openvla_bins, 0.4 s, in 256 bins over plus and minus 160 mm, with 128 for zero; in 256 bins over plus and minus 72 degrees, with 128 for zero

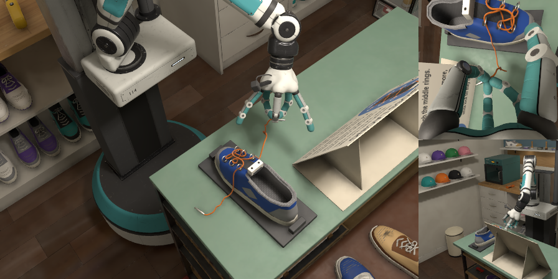R 177 -52 1219, -4 90 43, 15 -42 89, 3, tips 0 -9 133, 93 -31 143, 7 7 133, -7 8 133, -94 -31 143. Base. Camera 1114, -8 -58 -81

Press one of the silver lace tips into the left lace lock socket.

119 140 97 113 64 102 0 128 128 128 128 128 128 128 128 128 128 128 128 128 128 128 128 128 128
